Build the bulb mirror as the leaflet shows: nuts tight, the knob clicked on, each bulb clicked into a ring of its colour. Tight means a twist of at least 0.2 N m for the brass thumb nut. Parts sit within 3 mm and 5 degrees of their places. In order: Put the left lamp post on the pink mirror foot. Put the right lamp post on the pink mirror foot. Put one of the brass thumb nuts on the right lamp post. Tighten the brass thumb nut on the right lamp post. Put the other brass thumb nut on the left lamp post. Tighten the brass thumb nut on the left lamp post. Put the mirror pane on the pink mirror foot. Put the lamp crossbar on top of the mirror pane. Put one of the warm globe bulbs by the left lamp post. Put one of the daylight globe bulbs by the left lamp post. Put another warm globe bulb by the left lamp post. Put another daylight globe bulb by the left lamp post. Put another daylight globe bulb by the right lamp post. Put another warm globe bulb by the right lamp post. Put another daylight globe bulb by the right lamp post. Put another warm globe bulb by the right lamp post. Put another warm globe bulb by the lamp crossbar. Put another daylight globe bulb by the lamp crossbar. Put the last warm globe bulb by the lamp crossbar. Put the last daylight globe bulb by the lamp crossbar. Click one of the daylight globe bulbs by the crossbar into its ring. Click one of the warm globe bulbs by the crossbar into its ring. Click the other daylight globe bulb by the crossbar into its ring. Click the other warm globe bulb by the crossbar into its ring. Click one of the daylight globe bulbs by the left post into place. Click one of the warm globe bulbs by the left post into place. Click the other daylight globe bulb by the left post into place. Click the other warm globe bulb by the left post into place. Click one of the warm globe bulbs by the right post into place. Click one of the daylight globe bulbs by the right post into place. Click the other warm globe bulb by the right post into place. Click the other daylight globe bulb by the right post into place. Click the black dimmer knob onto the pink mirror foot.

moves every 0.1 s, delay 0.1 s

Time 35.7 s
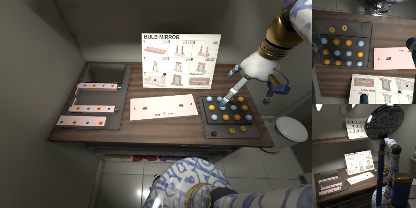C555 R573586324500600499410500544142t500418647i571541647m429541647e549527246 E526555

hold
B500501501
B498505504
B496510507
B494516511
B492521515
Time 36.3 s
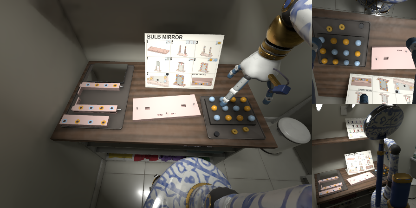C555 R573586324500600499410500544142t500418647i571541647m429541647e550527246 E526555

B491525518
B489529521
B487533524
B486536526
B485539528
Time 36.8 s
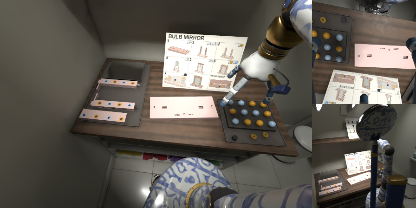C555 R573586324500600499410500544142t500418647i571541647m429541647e551527246 E526555

B484541530
B483543531
B483544532
B483545533
B482544533
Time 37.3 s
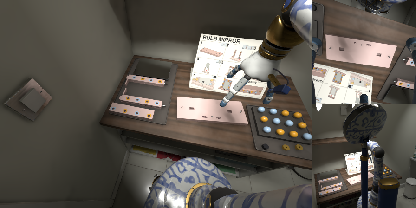C555 R573586324500600499410500544142t500418647i571541647m429541647e552527246 E526555

B482544532
B483542531
B485541530
B486538528
B487535525
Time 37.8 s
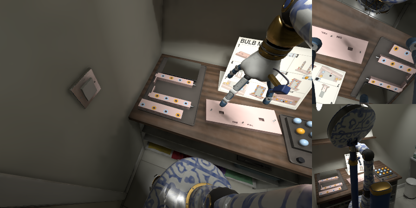C555 R573586324500600499410500544142t500418647i571541647m429541647e552527246 E526555

B487532523
B489528520
B491523517
B493519513
B495514510
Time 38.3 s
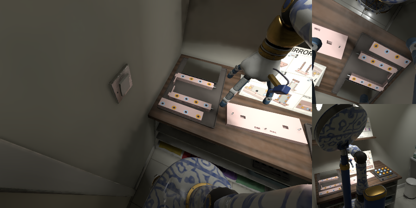C555 R573586324500600499410500544142t500418647i571541647m429541647e550527246 E526555

B497508506
hold
hold
hold
hold
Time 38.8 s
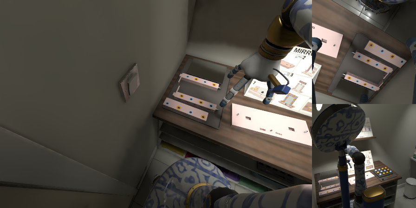C555 R573586324500600499410500544142t500418647i571541647m429541647e549527246 E526555

R502503506500496501500t500503500i498499500m502499500
R505508514499491501500t500508500i493496500m507496500
R510515524498484502500t500512500i490494500m510494500
R513520532498478503500t500511500i491495500m509495500
R514524537499474504500t500508500i491495500m509495500
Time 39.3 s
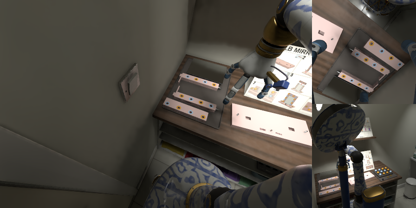C555 R575591331498600497404499528128t500428647i562536647m438536647e552527253 E526555

R512526536499472504500t500506500i491495500m509495500
R505527531500471504500t500505500i491495500m509495500
R497527525501470504500t500505500i491495500m509495500
R485527517502470503500t500506500i491495500m509495500
R475528510503471502500t500507500i491495500m509495500
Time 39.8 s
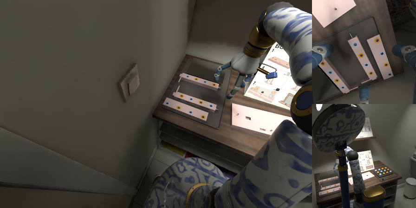C555 R578605347492599493403491476102t500438647i550529647m450529647e559533273 E526555

R467529505505471501500t500508500i490494500m510494500
R463531504506471500500t500508500i496498500m504498500
R466535510506472499500t500508500i496498500m504498500
R470539517506472498500t500508500i497498500m503498500
R476539523505474497500t500499500i498499500m502499500
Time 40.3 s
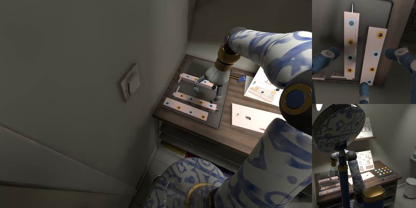C555 R561622352495600497430494429080t500449647i541524647m459524647e558534276 E526555

R481535525503476496500t500509498i484490496m516490496
R486526521502482497500t500502500i499499500m501499500
R490516513501488498500t500510499i491495498m509495498
R495506506t500500501i507504501m493504501
R499502502500499500500
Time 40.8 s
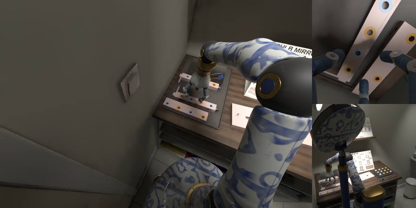C555 R552637362500600500458500409062t500457646i532518646m468519646e557540288 E526555

hold
Rt500499500
hold
hold
R497508501
R494517501500499500500
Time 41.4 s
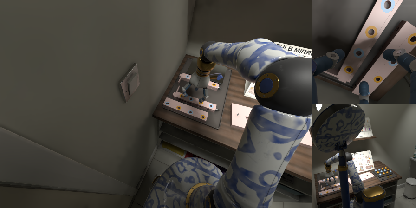C555 R552637362500600500458500409072t500456647i538522646m462522646e557540288 E526555

R493525502
R493527502501499500500
R496523501
R498518500
R500514500500500500500
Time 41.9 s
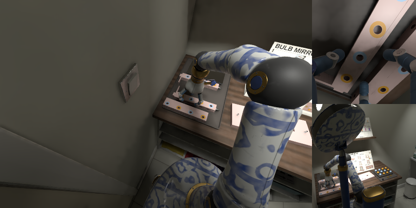C555 R549649363500600500459500409072t500456647i538522646m462522646e557544293 E526555

R500511500
R500506500
hold
hold
Rt500503500i498499500m502499500
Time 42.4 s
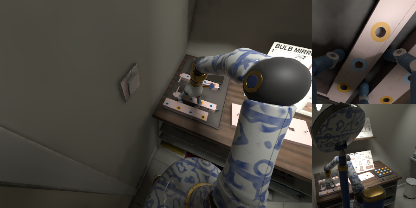C555 R549653363500600500459500409072t500456647i538522646m462522646e557545296 E526555

Rt500509500i493496500m507496500
Rt500512500i490494500m510494500
Rt500513500i490494500m510494500
Rt500499499i490494500m510494500
Rt500496499i490494500m511494500
Rt500506498i497497498m504497498
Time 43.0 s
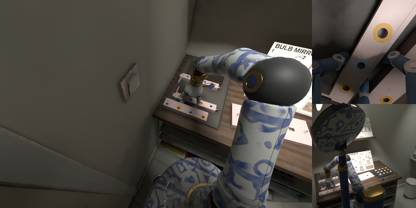C555 R549653363500600500459500409053t500465648i529517647m471518647e557545296 E526555

Rt500515497i493495496m507495496
Rt500521495i488492493m512493493
Rt500519495i487491494m513490494
hold
Rm510490495
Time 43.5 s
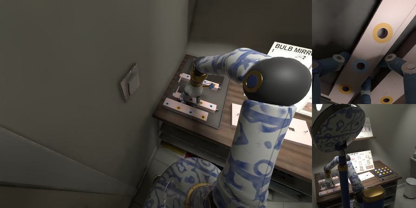C555 R549653363500600500459500409042t500466647i522517645m479517645e557545296 E526555

hold
hold
R500497500
R500493500
R500487500
R501481499499501501500
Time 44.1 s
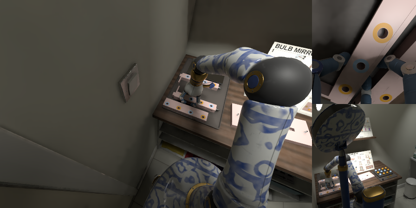C555 R549652363500600500459500409041t500467647i520517645m480517644e557545295 E526555

R506477498498504504500
R512476496496507508500
R518479494494512513500
R523483492492516517500
R526486491491518520500
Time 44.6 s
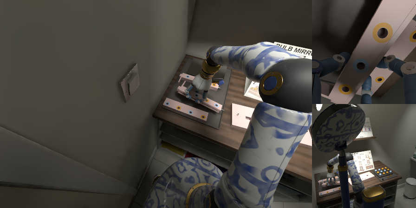C555 R554640361485599495448488416041t500467647i520517645m480517644e562543291 E526555

R526487491491519521500
R525489491490519521500e527510501
R523491490490519521500
R521493491490519521500
R520494491490519521500
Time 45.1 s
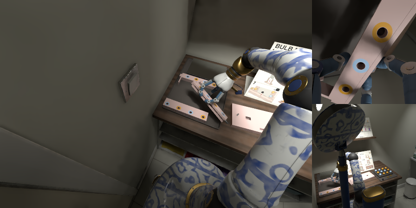C555 R566634356447584491434452442040t500466647i520516644m481517644e577547290 E526555

R517496491491517521500
R514497492492515519500
R510498493493512514500
R506499496495508509500
R502499498498504504500
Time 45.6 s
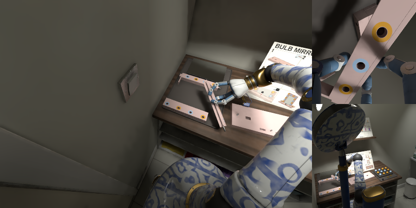C555 R572632352421562499441425469040t500466647i519516644m481517644e590553289 E526555

hold
R500499499500500500500
R500500500
hold
R500496500e499496501
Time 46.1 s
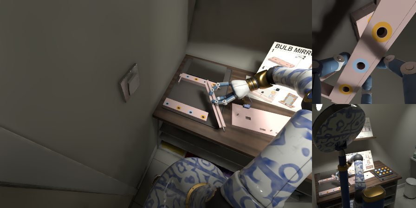C555 R573632352420560500443423471040t500466647i519516644m481517644e591554288 E526555

R500488500e499489501
R500481500e500482500
R500476499e500478499
R500473499e499477499
R500475500e499478500
